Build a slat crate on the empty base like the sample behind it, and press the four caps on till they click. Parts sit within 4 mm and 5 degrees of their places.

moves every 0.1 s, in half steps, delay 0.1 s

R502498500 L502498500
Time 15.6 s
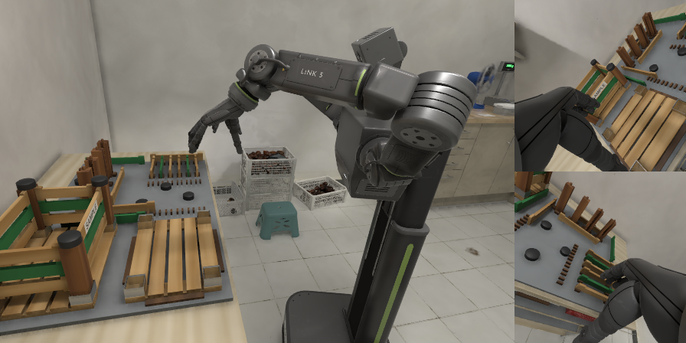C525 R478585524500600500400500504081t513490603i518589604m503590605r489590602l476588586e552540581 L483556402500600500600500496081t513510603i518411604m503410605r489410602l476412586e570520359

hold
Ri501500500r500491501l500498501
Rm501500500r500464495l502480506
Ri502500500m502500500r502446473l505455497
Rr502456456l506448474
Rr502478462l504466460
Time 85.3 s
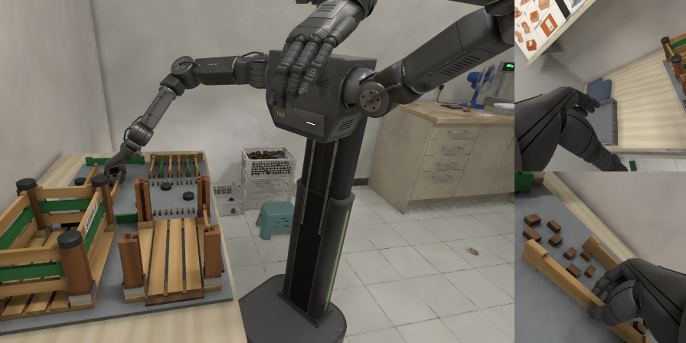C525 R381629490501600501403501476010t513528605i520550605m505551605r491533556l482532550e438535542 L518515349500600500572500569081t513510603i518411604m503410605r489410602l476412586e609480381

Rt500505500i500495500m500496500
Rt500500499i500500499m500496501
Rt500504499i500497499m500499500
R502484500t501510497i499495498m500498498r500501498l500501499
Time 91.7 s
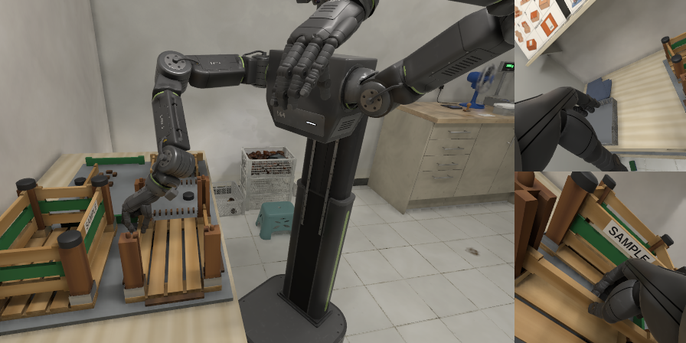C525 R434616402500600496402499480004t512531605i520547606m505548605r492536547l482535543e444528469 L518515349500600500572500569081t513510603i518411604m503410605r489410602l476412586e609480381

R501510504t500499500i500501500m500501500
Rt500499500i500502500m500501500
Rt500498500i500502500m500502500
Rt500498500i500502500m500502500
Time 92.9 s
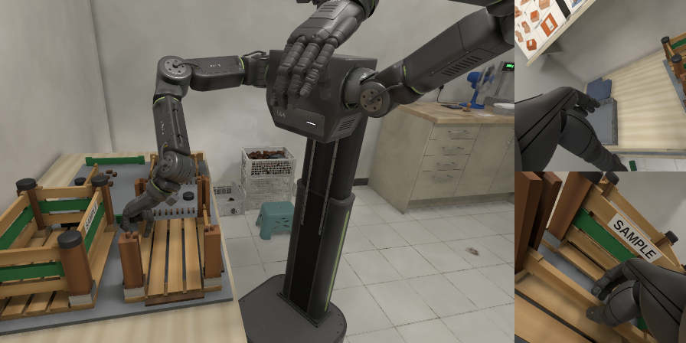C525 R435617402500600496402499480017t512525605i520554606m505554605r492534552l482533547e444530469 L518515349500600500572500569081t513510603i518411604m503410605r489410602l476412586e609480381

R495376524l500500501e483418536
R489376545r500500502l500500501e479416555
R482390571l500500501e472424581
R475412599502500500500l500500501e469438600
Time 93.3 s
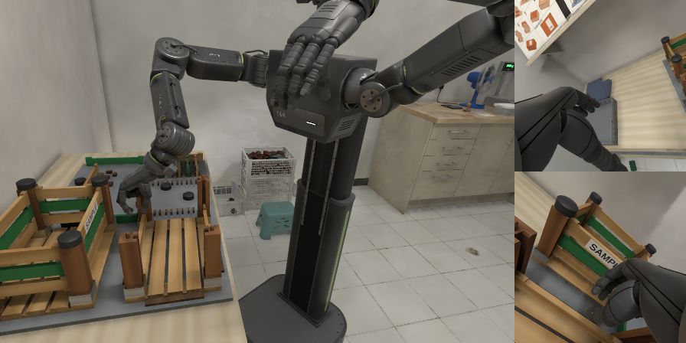C525 R434598404500600495402499480017t512525605i520554606m505555605r492534554l482533548e440517476 L518515349500600500572500569081t513510603i518411604m503410605r489410602l476412586e609480381

R471438618l501500502e470452614
R467458629
R464474636502498500500
R465488638
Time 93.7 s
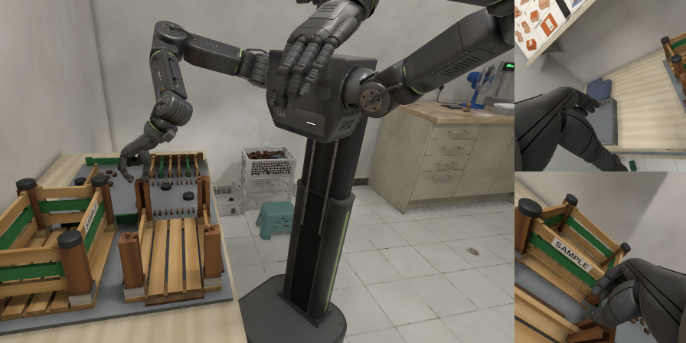C525 R429586422499600496402499480017t512525605i520554606m505555605r492534555l482533550e435507494 L518515349500600500572500569081t513510603i518411604m503410605r489410602l476412586e609480381

R465500638e494506640
R467512637504500499500e502520640
R468524635e509548647
R470536633504498499500e520576649
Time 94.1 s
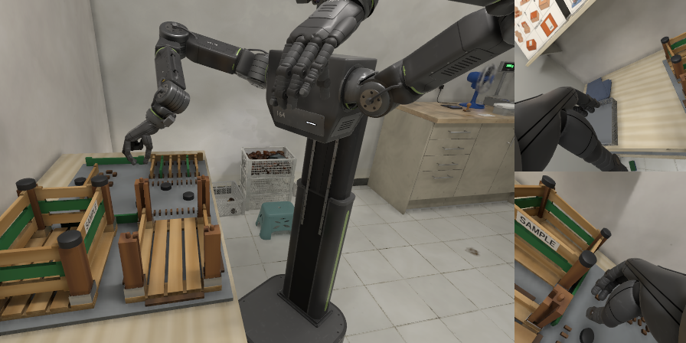C525 R423585444499600496402499479017t512525605i520554606m505555605r492534555l482533550e434508519 L518515349500600500572500569081t513510603i518411604m503410605r489410602l476412586e609480381

R469542629e533590654
R467548629e549588643
R467548629e562572632
R467550629502500500500
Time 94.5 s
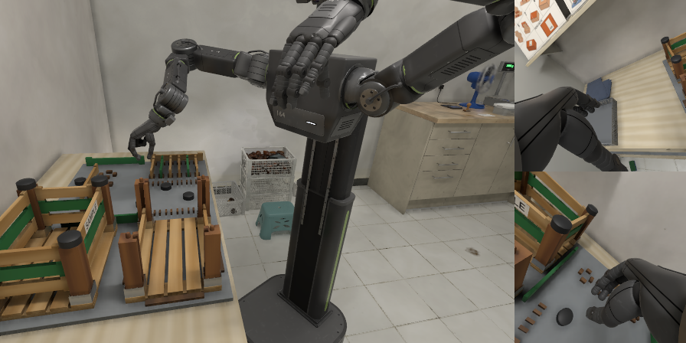C525 R418591466500600498402500478017t512525605i520554606m505555605r492534555l482533550e438522544 L518515349500600500572500569081t513510603i518411604m503410605r489410602l476412586e609480381

R471548626
R471550626e574528591
R471550626502498502500e573514579
R469550629
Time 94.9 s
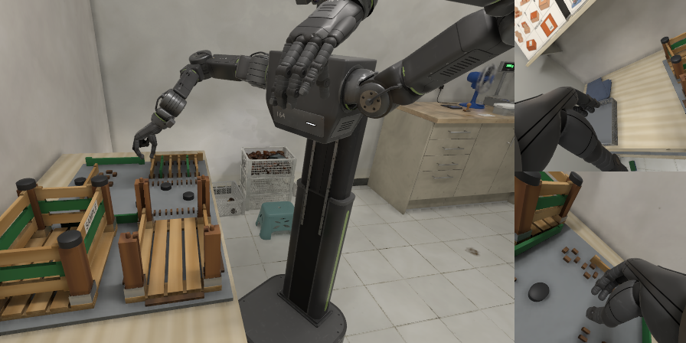C525 R412600487501600498403500478017t512525605i520554606m505555605r492534555l482533550e451530564 L518515349500600500572500569081t513510603i518411604m503410605r489410602l476412586e609480381

R469550629
R469548627
R469548627502500500500
R469548627
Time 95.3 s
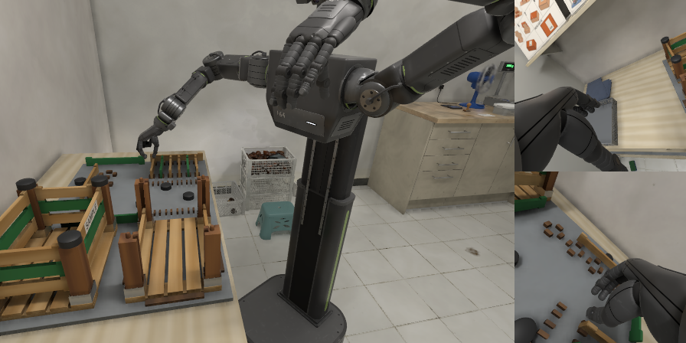C525 R406608509500600499403500477017t512525605i520554606m505555605r492534555l482533550e463531574 L518515349500600500572500569081t513510603i518411604m503410605r489410602l476412586e609480381

R471544618e530500518
R476538603502498502500
R483528575
R493516544
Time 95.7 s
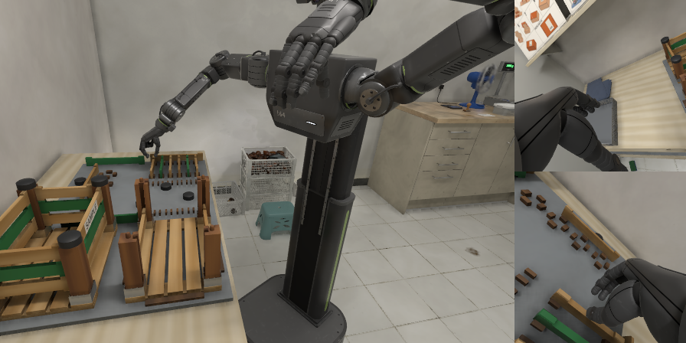C525 R401616529501600500403501476017t512525605i520554606m505555605r492534555l482533550e469530578 L518515349500600500572500569081t513510603i518411604m503410605r489410602l476412586e609480381

hold
hold
hold
hold
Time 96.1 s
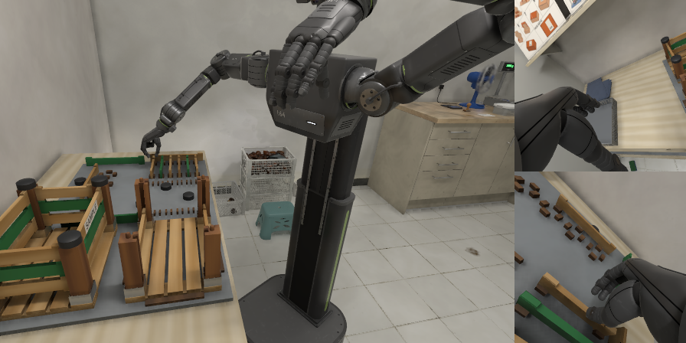C525 R400619534500600500403500476017t512525605i520554606m505555605r492534555l482533550e469530578 L518515349500600500572500569081t513510603i518411604m503410605r489410602l476412586e609479381

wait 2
R502498498
R504498497
R504498497
hold
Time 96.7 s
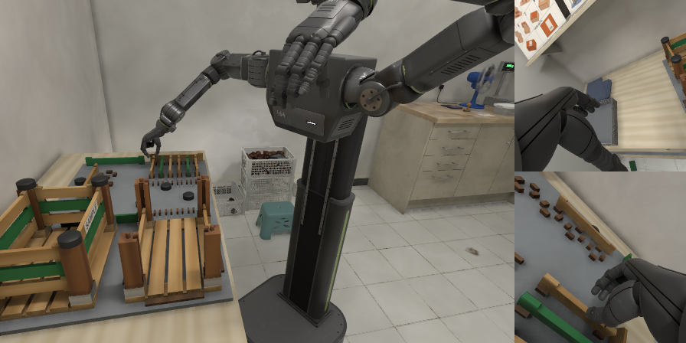C525 R400618534500600501403500476017t512525605i520554606m505555605r492534555l482533550e469530578 L518515349500600500572500569081t513510603i518411604m503410605r489410602l476412586e609480381

hold
R502512498
R499526496498502500500
R499538496e470502482
R500542498t500505499i500496499m500498500e467500478
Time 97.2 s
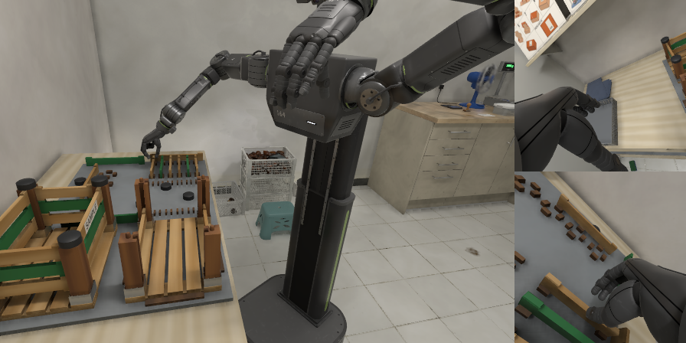C525 R400620533500600500403500476017t512525605i520554606m505555605r492534555l482533550e468530577 L518515349500600500572500569081t513510603i518411604m503410605r489410602l476412586e609480381

R502540500t500507499i500494499m500496500
R502532500i500495500
R502518502t500505500i500496500m500495500
Rt501500500i500500501m500495500
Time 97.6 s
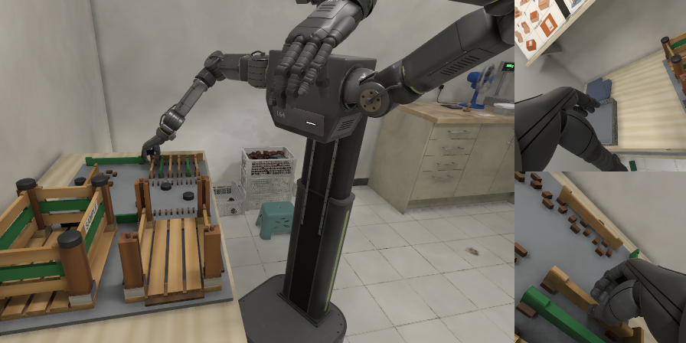C525 R400627533500600500403500476008t512530604i520549605m505551605r492534555l482533550e463531574 L518515349500600500572500569081t513510603i518411604m503410605r489410602l476412586e609480381

Rt500499500i500501500m500495500
Rt501503499i500498499m500500499
R502500500t501510497i499495498m500499498r500500499l500500499
Rt501514495i499493498m499497498r500500497l500500498
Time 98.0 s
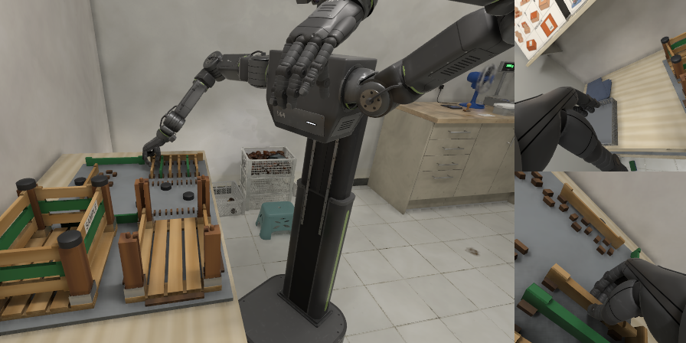C525 R400628533500600500403500477008t512529605i520549605m506548606r492534555l482533550e462531574 L518515349500600500572500569081t513510603i518411604m503410605r489410602l476412586e609480381

Rm499495498
R502484500t501511496l500500498
R504456497500498500500r500500498l501500498e513478512
R510430480500494500500r500500498e522466518 Le500496500
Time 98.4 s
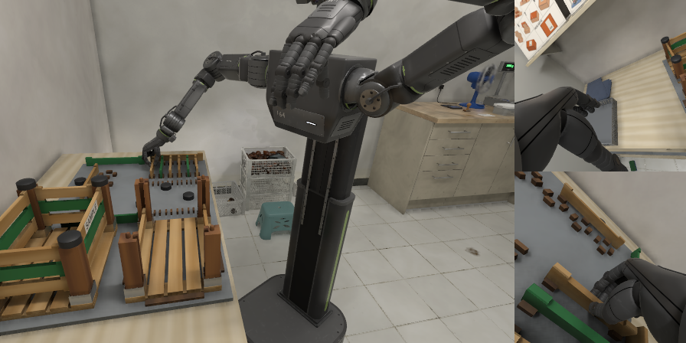C525 R400628533500600500403500476005t512532604i520549605m505549605r492534553l482533548e463531574 L518515349500600500572500569081t513510603i518411604m503410605r489410602l476412586e609480381

R523414452500486500500r500500498l500500498
R535416421500476500500
R544424397500470500500r500500498l500500498
R548436386500466500500
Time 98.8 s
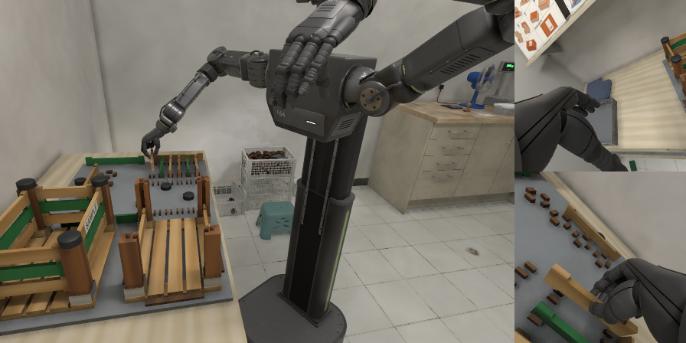C525 R402616527500600500404500470005t512532604i520549605m505549605r492534550l482533546e466526576 L518515349500600500572500569081t513510603i518411604m503410605r489410602l476412586e609479381

R551442379500466500500
R551446379500464498500r499501498l500501499
R551444379498464498500
R551444381498464500500
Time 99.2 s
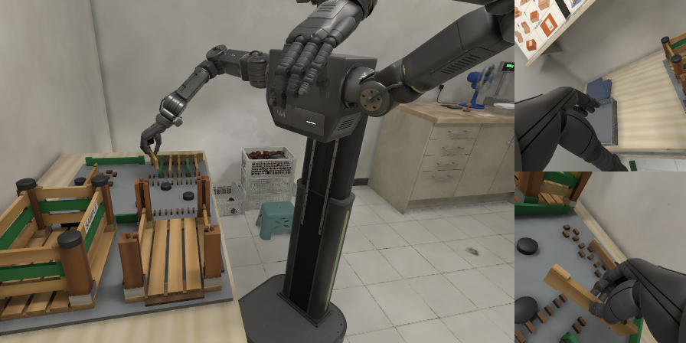C525 R410605507500600500412500452005t512532604i520549605m505549605r492534549l482533544e464525575 L518515349500600500572500569081t513510603i518411604m503410605r489410602l476412586e609479381

R551444381498466500500
R551446381500466500500t501510497r500501499l500501499
R551446379500466498500
R551446379500464498500
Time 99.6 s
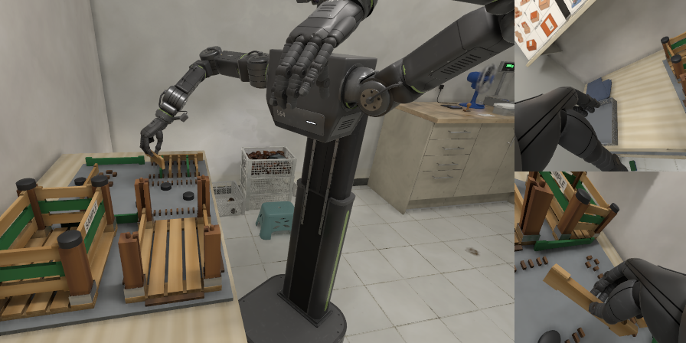C525 R418596487500600500424500436005t512532604i520549605m505549605r491534548l482534544e457526570 L518515349500600500572500569081t513510603i518411604m503410605r489410602l476412586e609479381

R553444381498464500500
R553444381498464500500
R551444381498466500500
R551446381500466500500e437502402
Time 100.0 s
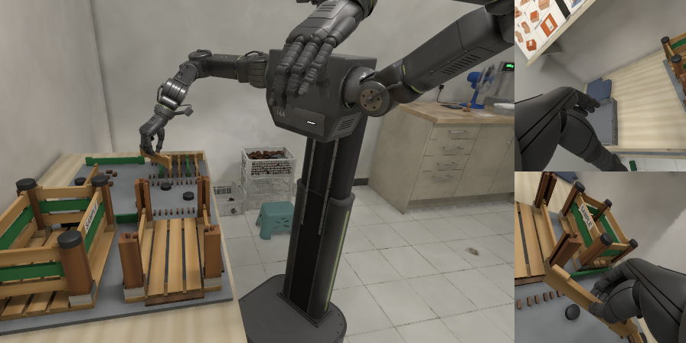C525 R426587466500600500439500421005t512531604i520548605m505549605r492535547l482535543e447529559 L518515349500600500572500569081t513510603i518411604m503410605r489410602l476412586e609479381

R551446381500466498500e442494393
R551446379500464500500
R553450379498464500500
R553456377498464500500
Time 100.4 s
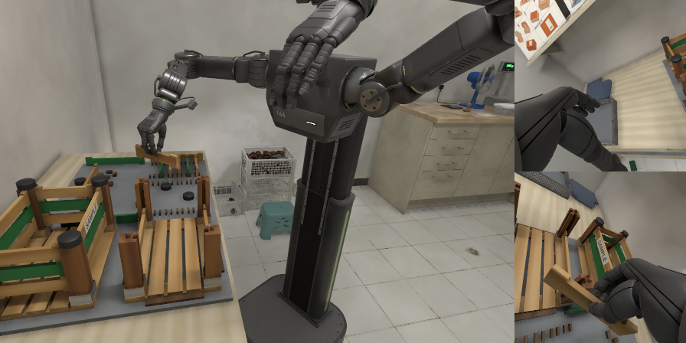C525 R435578446501600501456501410005t512531604i520548605m505549605r492535547l482535543e437529542 L518515349500600500572500569081t513510603i518411604m503410605r489410602l476412586e609480381

R555464377498464500500
R554474375498464500500
R556484372498462500500i498493498r500501500e488492368
R556494372498462498500
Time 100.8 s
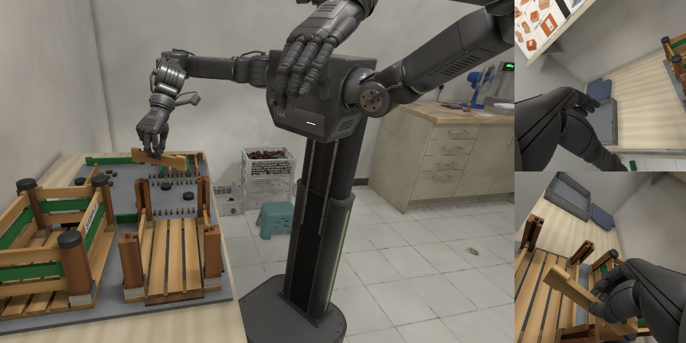C525 R443572425500600501476501403005t512531604i520548605m505549605r492535547l482535543e432527521 L518515349500600500572500569081t513510603i518411604m503410605r489410602l476412586e609480381

R556504372498462500500
R554512373498464500500
R554518373498464500500
R554522373498464500500
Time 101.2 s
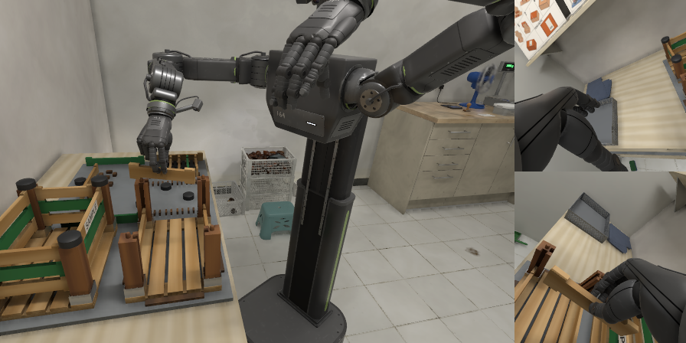C525 R452572403501600501498501400005t512531604i519548606m505549605r492536547l482535543e432527498 L518515349500600500572500569081t513510603i518411604m503410605r489410602l476412586e609480381

R554526375498464500500e550522374
R544536395498468500500e551524390
R530552429498478500500e541530422
R515554462
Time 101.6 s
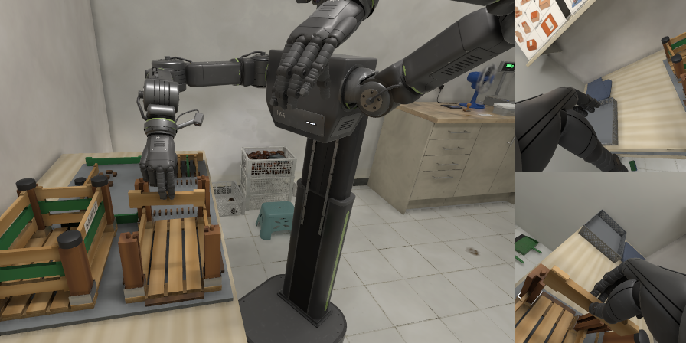C525 R461576381501600502519501402005t512531604i519548606m505549605r492536547l482535543e439531477 L518515349500600500572500569081t513510603i518411604m503410605r489410602l476412586e609479381

R503538487
hold
R499504504498500500500
hold
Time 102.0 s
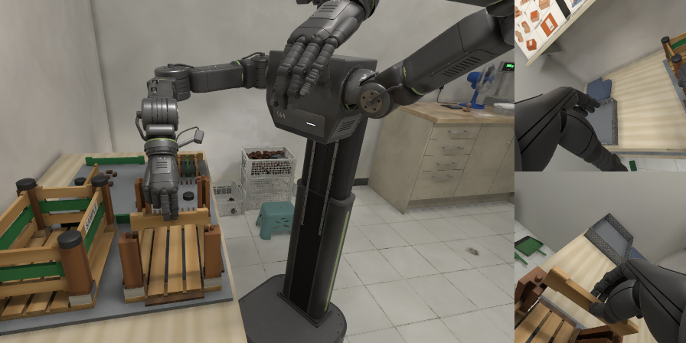C525 R463583376501600501523501403005t512531604i519548606m505549605r492536547l482535543e443534471 L518515349500600500572500569081t513510603i518411604m503410605r489410602l476412586e609480381

R501498504498500500500
hold
hold
R497504505497504495500
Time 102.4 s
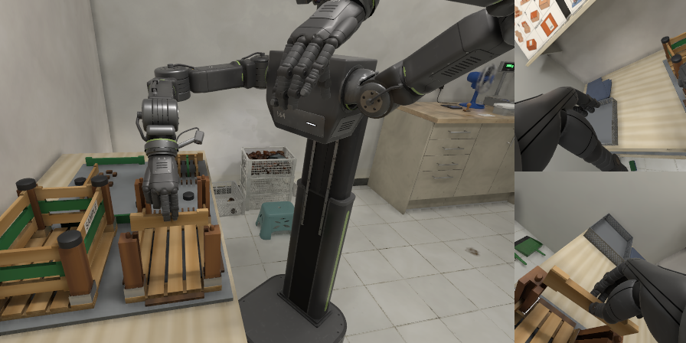C525 R463583376500600500523500403005t512531604i519548606m505549605r492536547l482535543e442535472 L518515349500600500572500569081t513510603i518411604m503410605r489410602l476412586e609480381

R497510507494508491500
R497516507494508491500
R499518504
R499520504
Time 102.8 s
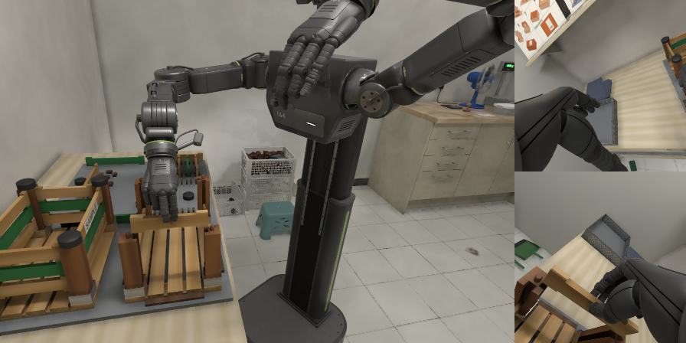C525 R463585377504600498520497402005t512531604i519548606m505549605r492536547l482535543e442536473 L518515349500600500572500569081t513510603i518411604m503410605r489410602l476412586e609480381

R498518502
R501520504
R501522504t500510497i499493497
R501518504
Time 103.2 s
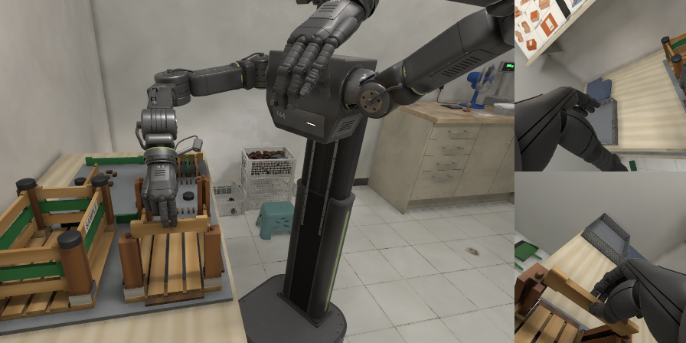C525 R463588376505600497519496402005t512531604i519548606m505549605r492536547l482535543e442538474 L518515349500600500572500569081t513510603i518411604m503410605r489410602l476412586e609480381

hold
hold
hold
hold
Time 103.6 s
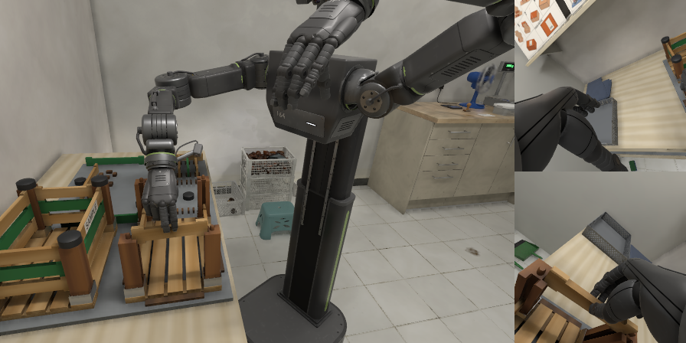C525 R463591377505600497519497402005t511531604i519547605m505549605r492536547l482535543e442540474 L518515349500600500572500569081t513510603i518411604m503410605r489410602l476412586e609480381

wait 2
R499498506
hold
R499498506
Rt502511496
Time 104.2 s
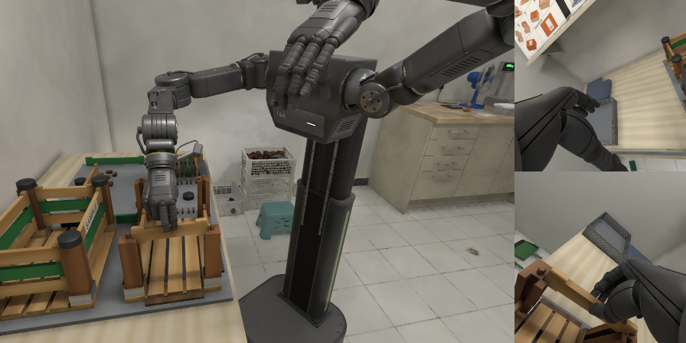C525 R463591377505600497519497402005t511531604i519547605m505549605r492536547l482535543e442540474 L518515349500600500572500569081t513510603i518411604m503410605r489410602l476412586e609480381

hold
hold
R501530504499500504500
R503562504497500507500
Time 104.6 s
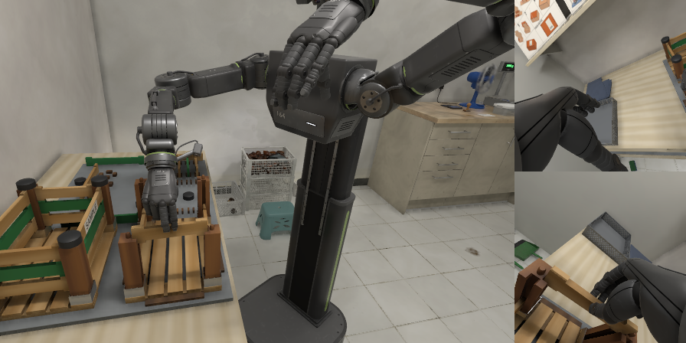C525 R463591377505600497519496402005t511531604i519547605m505549605r492536547l482535543e442540474 L518515349500600500572500569081t513510603i518411604m503410605r489410602l476412586e609480381

R503590504e515540493
R501596504
R501598504
R501594504
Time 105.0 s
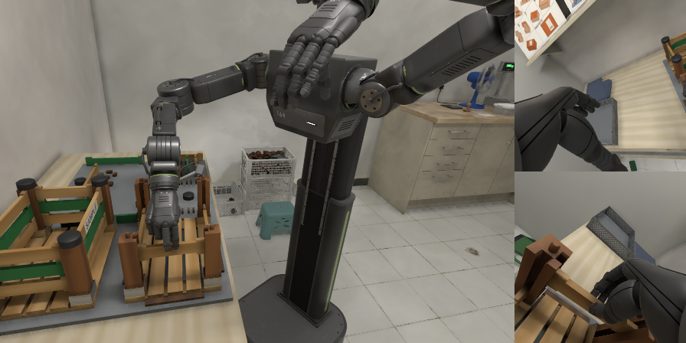C525 R463605377502600497520496402005t511531604i519547605m505549605r492536547l482535543e444545473 L518515349500600500572500569081t513510603i518411604m503410605r489410602l476412586e609480381

R501574504
R501548504t501508498i499495498m500497499
R501524504t500503499i500498499m500499499
Rt500499500i500501500m500501500
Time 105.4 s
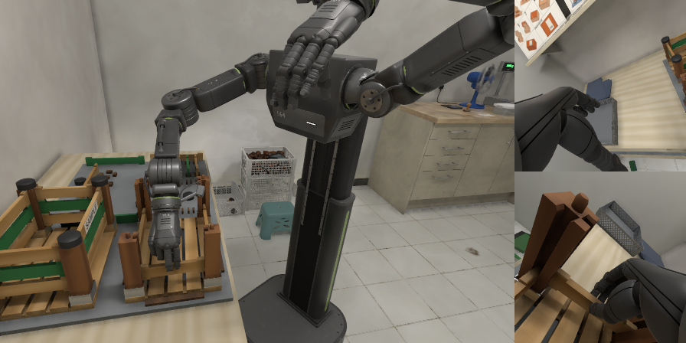C525 R463617377502600496520496402005t511531604i519548605m505549605r492536547l482535543e447553472 L518515349500600500572500569081t513510603i518411604m503410605r489410602l476412586e609480381

Rt500499500i500501500m500501500
Rt500498500i500502500m500502500
Rt500497500i500502500m500502500
Rt500496500i500504500m500504500
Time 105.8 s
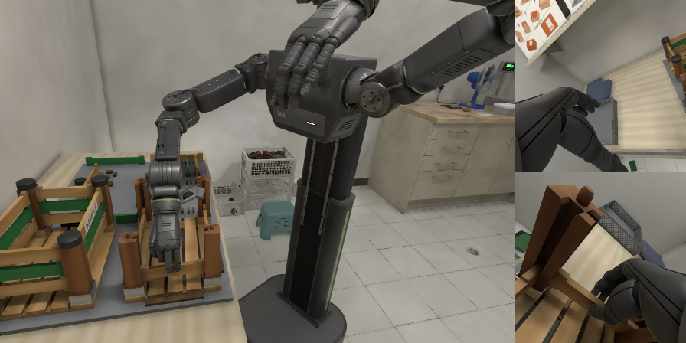C525 R463618377502600496520496402009t511529604i520550605m505551605r492536547l482535543e448553472 L518515349500600500572500569081t513510603i518411604m503410605r489410602l476412586e609480381

hold
R501498504t501498500m500501500r500500502l500499502
R501484504r500499503l501498503
R499456506t501499500m501500500r500498506l500499503
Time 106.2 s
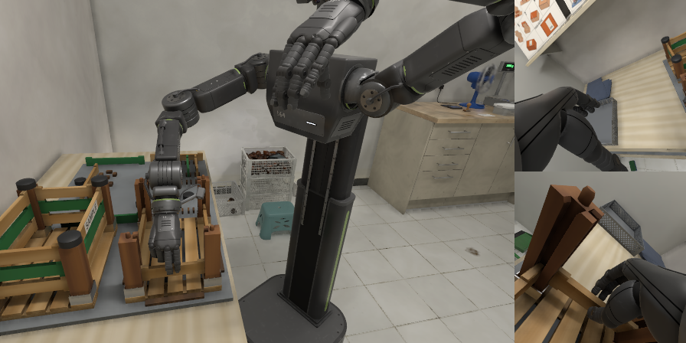C525 R463618377502600496520496402016t511525604i520553605m505554605r492536548l482534544e448553472 L518515349500600500572500569081t513510603i518411604m503410605r489410602l476412586e609480381

R493436526500506502500
R480430563500516502500m500501500r500500503l500500501e451456561
R469436598500526500500r500500502l500500501e441458592
R461444620500532500500r500500502l500500501
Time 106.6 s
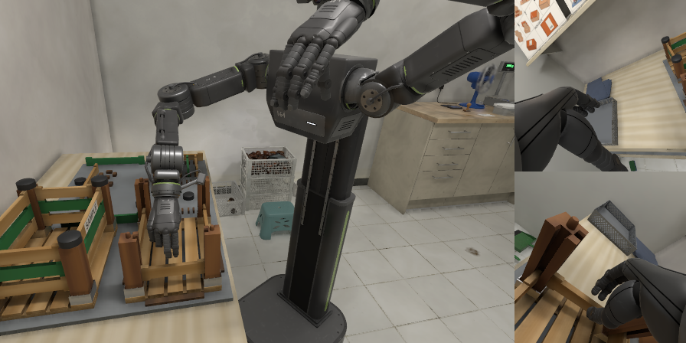C525 R461608382501600496515496401016t512525604i520554605m505554605r492534553l482534546e443549476 L518516348500600500572500569081t513510603i518411604m503410605r489410602l476412586e609480381

R458448627502534498500l500500501
R457450629502534500500l500500501
R457454629502536500500r500500501l500500501
R457460629502536500500l500500501
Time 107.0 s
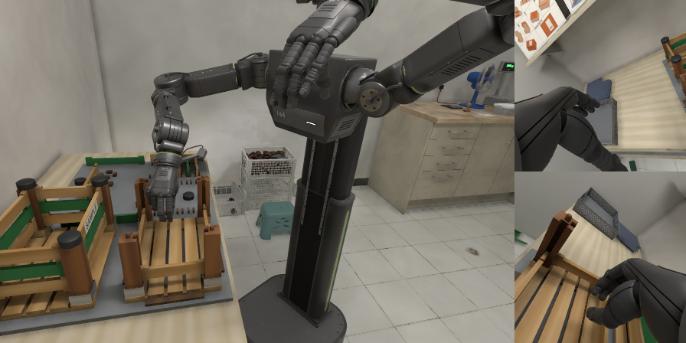C525 R454600403500600496495496400017t512525604i520554605m505554605r492534555l481534548e434544496 L518515349500600500572500569081t513510603i518411604m503410605r489410602l476412586e609480381

R457466631502536500500l501499502e491472626
R458472633504536499500l501499502
R456478633504536499500
R456486635504536497500
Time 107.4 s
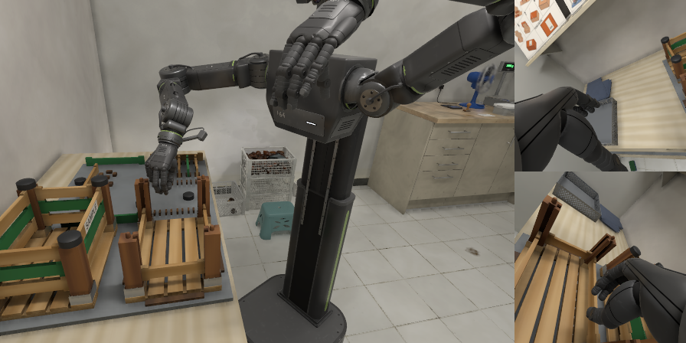C525 R446594425499600497474497403017t512525604i520554605m505554605r492534556l482533550e432540518 L518515349500600500572500569081t513510603i518411604m503410605r489410602l476412586e609480381

R456492635502536498500
R456498635502538500500
R456504635502538500500
R456508635502538500500
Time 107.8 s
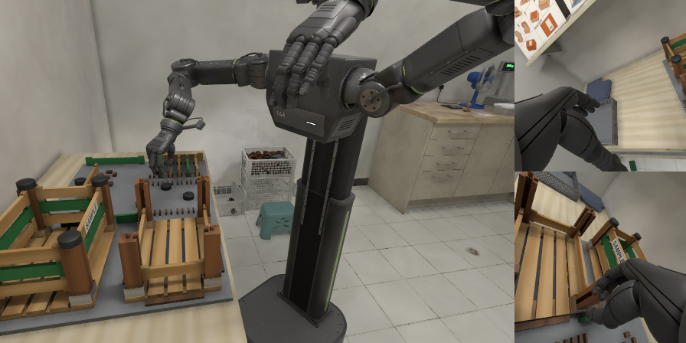C525 R439593447499600497455497411017t512525604i520554605m505554605r492534556l482533550e437536540 L518515349500600500572500569081t513510603i518411604m503410605r489410602l476412586e609480381

R456510635504536499500
R458510635504536499500
R456510633502536500500
R458510633502538500500
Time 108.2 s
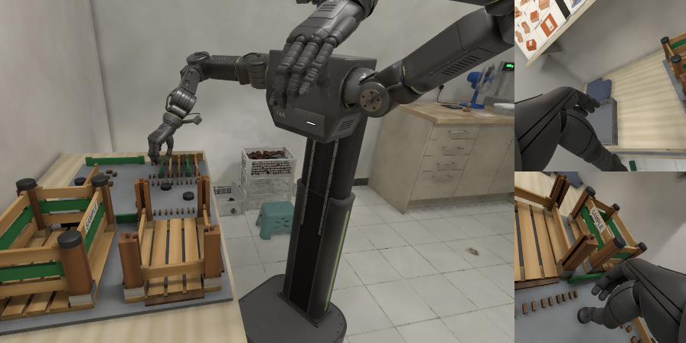C525 R431594469499600498437498423017t512525604i520554605m505554605r492534556l482533550e447531559 L518515349500600500572500569081t513510603i518411604m503410605r489410602l476412586e609480381

R458510633502536500500e576462572
R458510633502536500500e576464562
R455508632502536500500e574468554
R456508633502538500500e573470548
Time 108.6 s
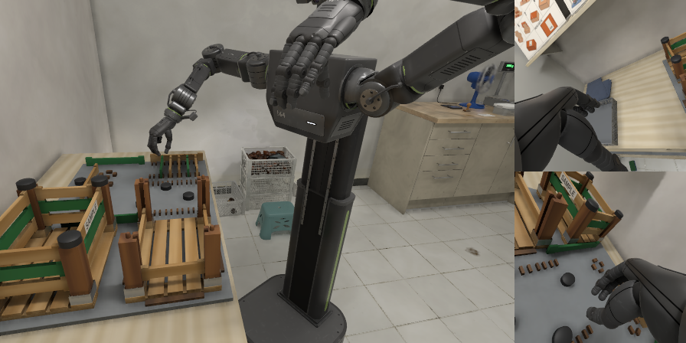C525 R424596492500600499422499438017t512525604i520554605m505554605r492534556l482533550e461524572 L518515349500600500572500569081t513510603i518411604m503410605r489410602l476412586e609480381

R458508633502538500500
R458508633502538500500
R457514631502536500500
R457522629502536500500
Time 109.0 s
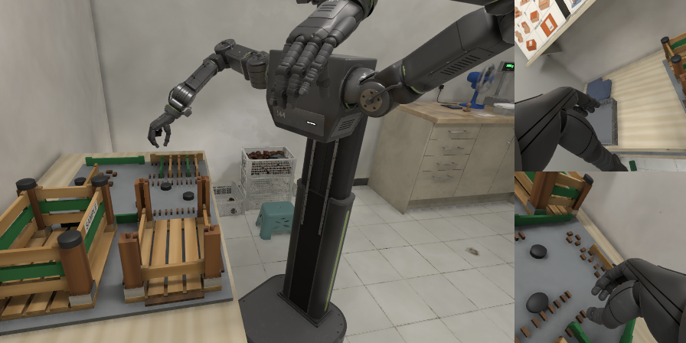C525 R416598514500600500410500456017t512525604i520554605m505554605r492534556l482533550e472519579 L518515349500600500572500569081t513510603i518411604m503410605r489410602l476412586e609480381

R463542618502532500500
R471572598502526500500
R479592568500518500500
R490596539
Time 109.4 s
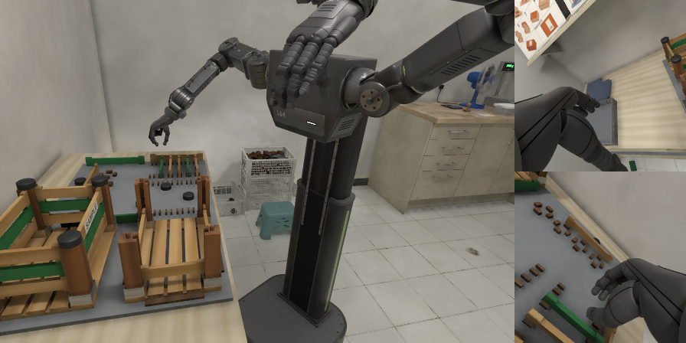C525 R410606533501600500404501473017t512525604i520554605m505554605r492534556l482533550e477517581 L518515349500600500572500569081t513510603i518411604m503410605r489410602l476412586e609479381

R497576515500504502500
R501544504
hold
hold
